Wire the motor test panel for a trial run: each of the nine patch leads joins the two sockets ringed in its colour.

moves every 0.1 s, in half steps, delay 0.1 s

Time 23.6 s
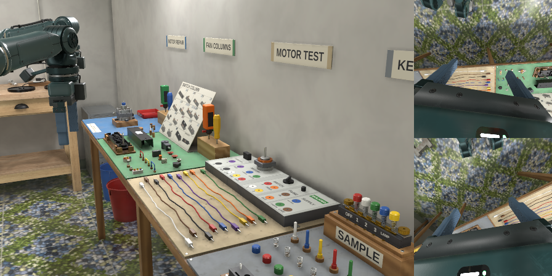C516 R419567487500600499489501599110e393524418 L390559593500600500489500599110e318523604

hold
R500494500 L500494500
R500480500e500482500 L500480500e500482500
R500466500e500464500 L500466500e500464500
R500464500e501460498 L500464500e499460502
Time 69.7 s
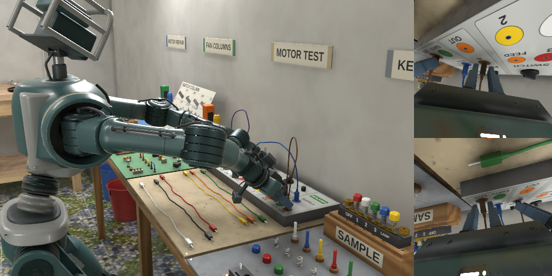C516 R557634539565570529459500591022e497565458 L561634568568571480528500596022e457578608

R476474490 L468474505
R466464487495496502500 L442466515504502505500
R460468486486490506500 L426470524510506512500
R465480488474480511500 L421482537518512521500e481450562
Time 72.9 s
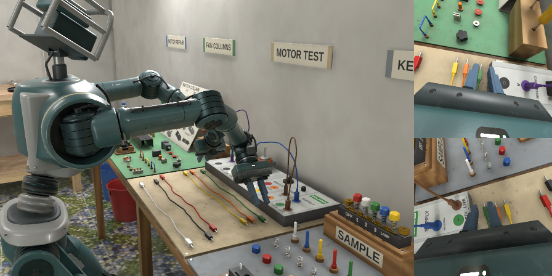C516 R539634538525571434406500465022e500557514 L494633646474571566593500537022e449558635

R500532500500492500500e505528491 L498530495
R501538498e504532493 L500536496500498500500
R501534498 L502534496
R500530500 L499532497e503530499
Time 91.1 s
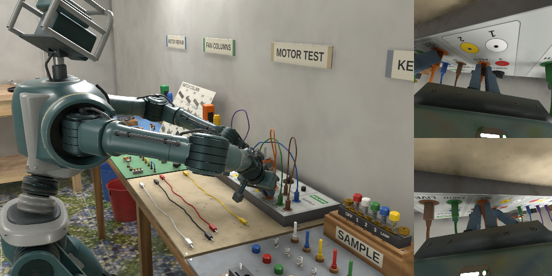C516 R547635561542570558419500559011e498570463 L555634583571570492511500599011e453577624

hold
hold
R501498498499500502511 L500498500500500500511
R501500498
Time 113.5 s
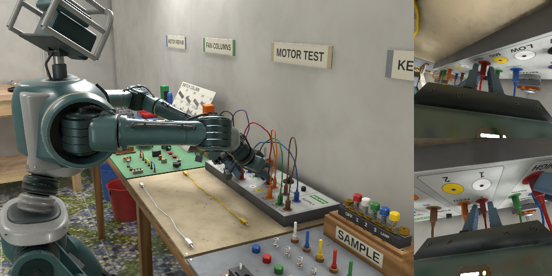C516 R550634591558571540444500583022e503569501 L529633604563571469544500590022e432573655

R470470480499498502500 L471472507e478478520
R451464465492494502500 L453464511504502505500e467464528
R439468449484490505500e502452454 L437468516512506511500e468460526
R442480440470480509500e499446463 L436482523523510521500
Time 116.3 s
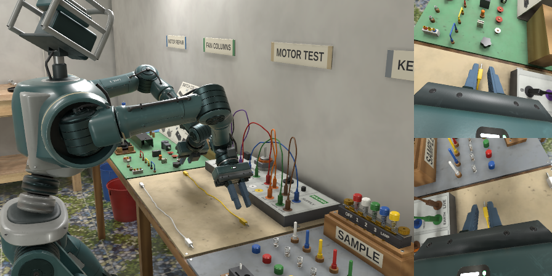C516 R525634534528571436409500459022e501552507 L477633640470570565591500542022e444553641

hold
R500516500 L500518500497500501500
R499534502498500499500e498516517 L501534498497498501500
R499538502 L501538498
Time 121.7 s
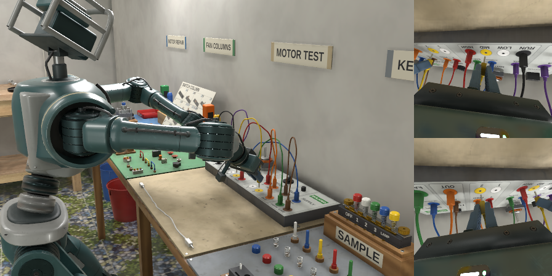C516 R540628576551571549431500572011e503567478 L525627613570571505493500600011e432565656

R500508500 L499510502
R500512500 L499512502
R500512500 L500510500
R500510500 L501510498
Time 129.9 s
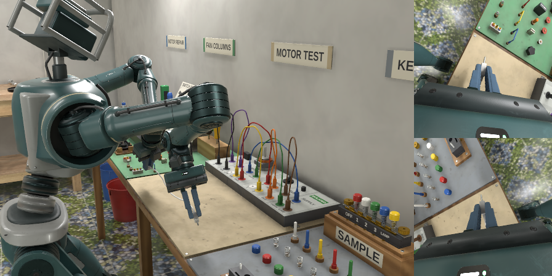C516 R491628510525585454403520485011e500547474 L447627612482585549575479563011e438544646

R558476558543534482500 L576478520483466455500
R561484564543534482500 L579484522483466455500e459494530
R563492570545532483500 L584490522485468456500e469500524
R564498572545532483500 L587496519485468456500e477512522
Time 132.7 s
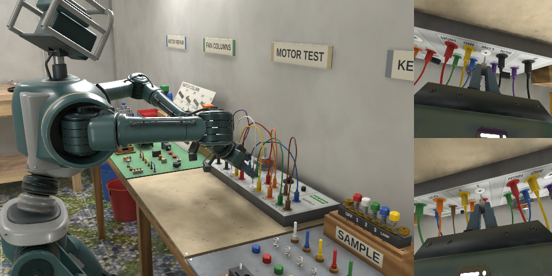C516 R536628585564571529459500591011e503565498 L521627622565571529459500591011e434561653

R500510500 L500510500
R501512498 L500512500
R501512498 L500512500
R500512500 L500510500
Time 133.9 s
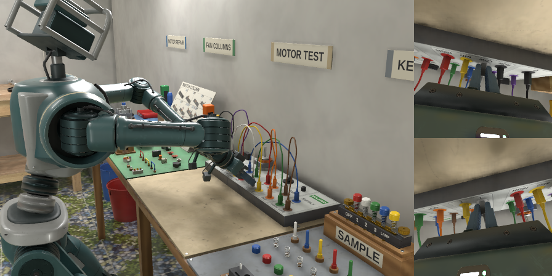C516 R536635585566569530459500591011e503570499 L521634622566568530459500591011e436566652

R502534501 L500534500
R502524501 L500524500
R502512501 L502512501
R502504501 L502504501
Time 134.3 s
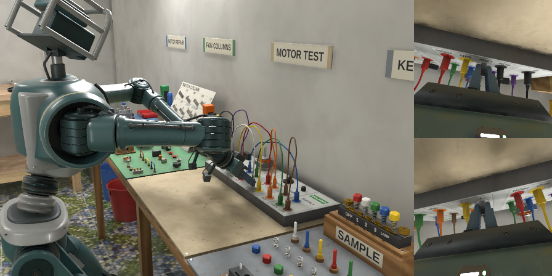C516 R536635585565570529459500591011e503569499 L521634622566569530459500591011e435566652

R502498501 L500498500
R500496500 L500496500
hold
hold
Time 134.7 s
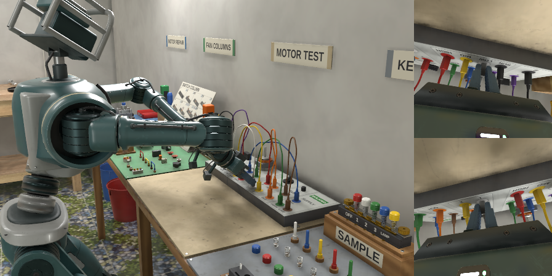C516 R536635585564571529459500591011e503569499 L521634622565570529459500591011e435565652

R500498500500500500511 L500498500500500500511
hold
R500500500 L500502500
R498502499 L498502499
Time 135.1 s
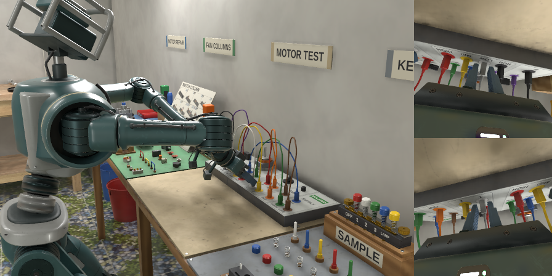C516 R536634585564571529459500591022e503569499 L521633622565570529459500591022e435565652

R488494496 L488492496
R476480490 L476480490
R464470483 L464470483e488476510
R454466480 L456464481
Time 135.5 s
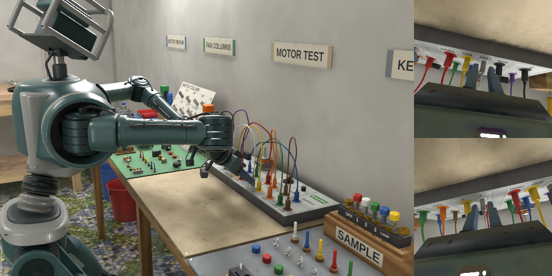C516 R533631584564571529459500591022e503568497 L518630620565570529459500591022e434564653

R449458477e500470482 L448458479e487486507
R445454475e499466484 L443454474e483472511
R445454475 L445454475
R450456476 L450458478
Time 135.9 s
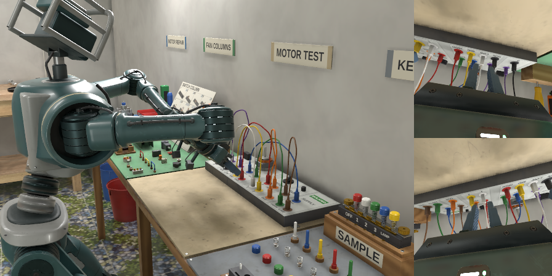C516 R519620578564571529459500591022e504560492 L504619615565570529460500591022e429556657

R457464479 L456464481
R462466482 L461466484
R466472487 L467470485
R472474489e498480499 L473474488e493480501
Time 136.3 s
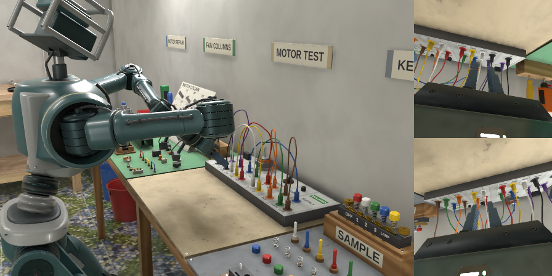C516 R511613574564571529459500591022e503557490 L495612611565570529460500591022e426552658

R478480491e498482499 L478480491e497482496
R481484492e498488499 L481486492e498490499
R491492495 L491492495e498494499
hold
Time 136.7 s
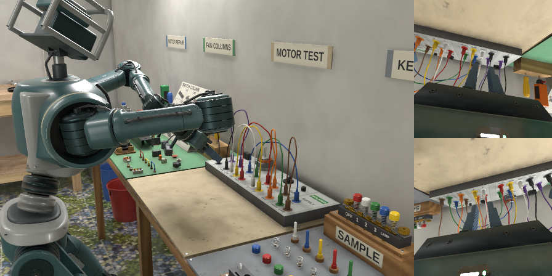C516 R507609572564571529459500591022e503554490 L491608609565570529459500591022e426550658

hold
R500500500
hold
hold
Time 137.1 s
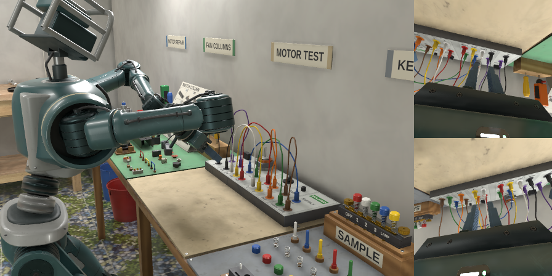C516 R507609572564571529459500591022e503554490 L492608609565570529460500591022e426549658

hold
hold
hold
hold
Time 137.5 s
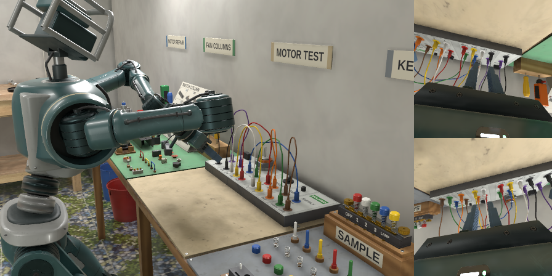C516 R507609572564571529459500591022e503554490 L492608609565571529460500591022e426549658

done
